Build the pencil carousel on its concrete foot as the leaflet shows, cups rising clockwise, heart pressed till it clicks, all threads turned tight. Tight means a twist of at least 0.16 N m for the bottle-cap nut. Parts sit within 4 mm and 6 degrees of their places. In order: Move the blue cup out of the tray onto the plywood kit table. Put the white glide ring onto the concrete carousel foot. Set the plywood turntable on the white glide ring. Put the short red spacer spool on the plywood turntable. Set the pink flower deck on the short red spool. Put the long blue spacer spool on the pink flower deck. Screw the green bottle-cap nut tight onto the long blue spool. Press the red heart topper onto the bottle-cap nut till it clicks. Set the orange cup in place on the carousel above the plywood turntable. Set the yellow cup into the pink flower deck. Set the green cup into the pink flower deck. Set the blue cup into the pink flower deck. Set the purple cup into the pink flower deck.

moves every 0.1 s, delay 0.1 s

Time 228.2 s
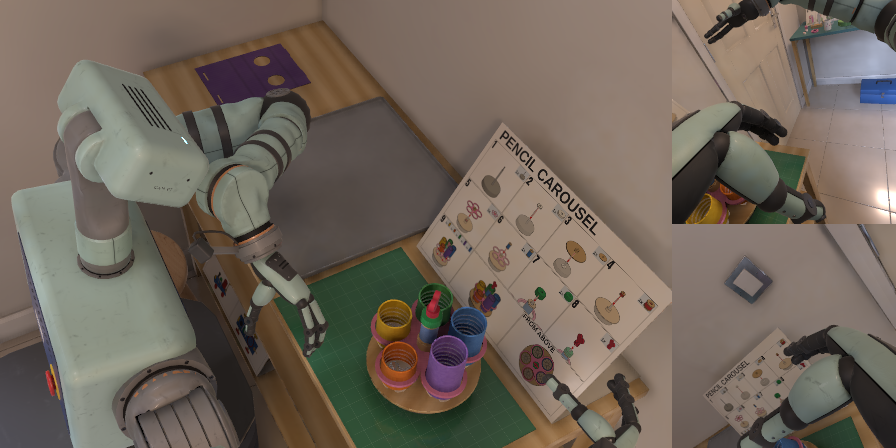C549 R574689352478507597591537518081t513490603i518589604m503590605e502713278 L485709379484589456406500535071t512503604i518419605m504419605e481697476

hold
hold
hold
hold
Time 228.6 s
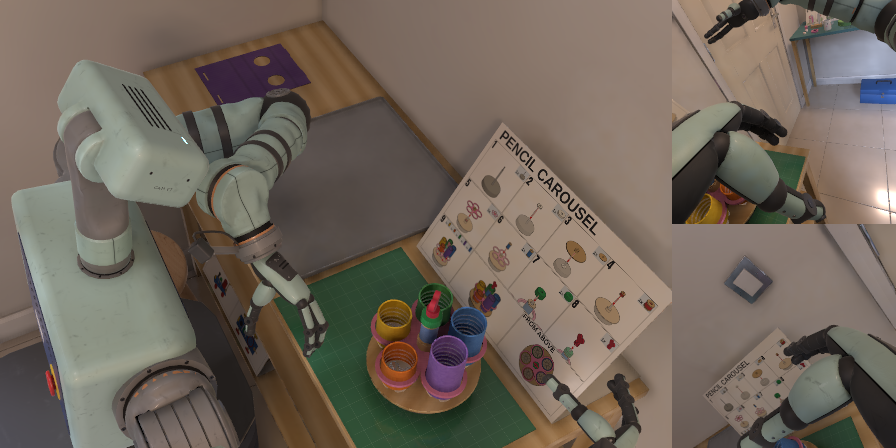C549 R574689352478507597591537518081t513490603i518589604m503590605e502713278 L485709380484589456406500535071t512503604i518419605m504419605e481697476

done
